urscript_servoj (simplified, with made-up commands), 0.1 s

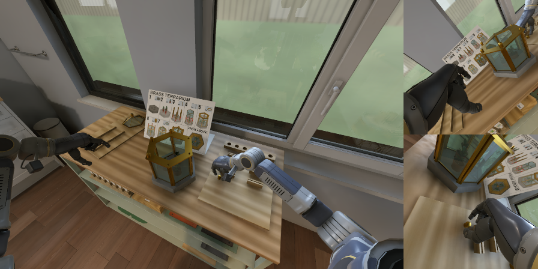R joints 51 47 -82 90 53 -59 -9, 521 -129 31, 0 1 -100, 75 66 0, 15, tips 15 25 124, 15 68 125, 7 43 74, -10 40 66, -21 39 60. L joints 63 56 -44 72 87 -82 -54, 552 366 202, 24 -24 -94, -67 66 -34, 51, tips 15 -2 124, 15 -92 125, 6 -44 74, -10 -40 66, -21 -39 60. Torso joints 580. Base. Camera 118 -7 650, 75 -7 -66, -9 -100 0
right: servoj([0.8856, 0.8212, -1.4234, 1.5628, 0.9182, -1.0297, -0.1597])
right: rq_move(214)
right: set_thumb([0.015, 0.025, 0.124])
right: set_index([0.015, 0.068, 0.125])
right: set_middle([0.007, 0.043, 0.074])
right: set_ring([-0.010, 0.040, 0.066])
right: set_little([-0.021, 0.039, 0.060])
left: servoj([1.1078, 0.9852, -0.7593, 1.2628, 1.5265, -1.4373, -0.9499])
left: rq_move(120)
left: set_thumb([0.015, -0.002, 0.124])
left: set_index([0.015, -0.092, 0.125])
left: set_middle([0.006, -0.044, 0.074])
left: set_ring([-0.010, -0.040, 0.066])
left: set_little([-0.021, -0.039, 0.060])
set_torso([0.580])
set_base([0.000, 0.000, 0.0000])

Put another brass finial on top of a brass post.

right: servoj([0.8877, 0.8148, -1.4272, 1.5565, 0.9149, -1.0224, -0.1662])
right: set_middle([0.006, 0.043, 0.074])
set_base([0.000, 0.000, -0.0001])
